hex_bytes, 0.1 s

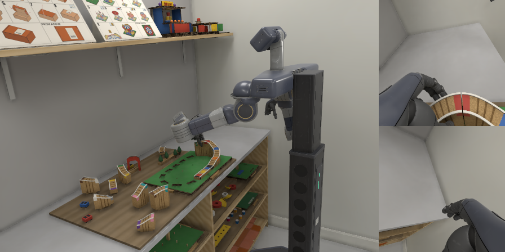R 512 553 1987, 0 100 0, -29 0 96, 96, tips 15 -12 123, 21 106 124, 4 106 125, -13 107 122, -28 104 102. L 26 617 1720, 38 92 -5, -15 1 -99, 41, tips 14 -19 124, 24 -75 126, 6 -74 125, -10 -43 56, -22 -42 52. Base. Camera 725, -2 28 96, 100 8 0

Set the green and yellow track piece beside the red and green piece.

80080080080080080000080080080080080080080080080080080080080080080081E7FF7B98008008008508008008008008008008008008008008047ED7F27F47EE800800800
